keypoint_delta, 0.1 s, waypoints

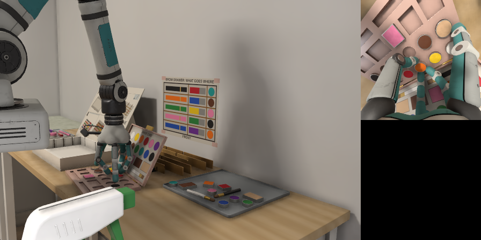R -207 320 1028, 0 100 0, 86 0 51, 26, tips 0 -22 146, 93 -30 143, 12 16 147, -12 17 146, -97 -31 142. Base. Camera 347, 0 15 99, 100 -2 0

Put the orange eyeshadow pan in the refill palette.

R501500500492500496504500504t500497500i502499499m503504500r498503500l499499499 B500500500
